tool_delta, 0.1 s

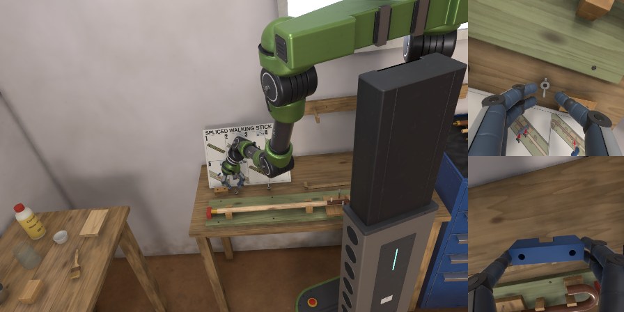R 520 1050 1327, 0 100 0, 99 0 -17, 102, tips 0 -58 145, 12 61 147, -12 60 147. L -168 1115 1251, 0 100 0, -99 0 -17, 26, tips 0 22 146, 12 -21 146, -12 -21 146. Base. Camera 1171, -9 60 80, 99 15 0

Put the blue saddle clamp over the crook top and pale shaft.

R465474490500499477485t500525500i500479501m500478501 L500500500500500500499t500500500i500500500m500501500 B500500500
